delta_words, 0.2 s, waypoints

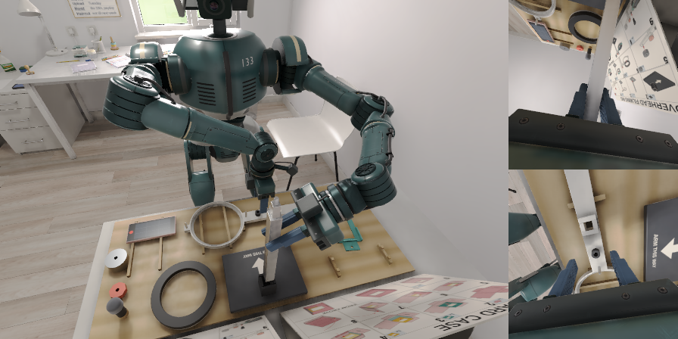R 27 568 484, 0 100 0, 24 0 -97, 56. L 37 404 252, -84 50 -20, 23 -1 -97, 21. Base. Camera 659, 1 67 74, 100 -1 0

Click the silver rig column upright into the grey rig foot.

R down 32 near 2 tipaway 0 L left 1 down 19 tipaway 0 close 21 B500500500
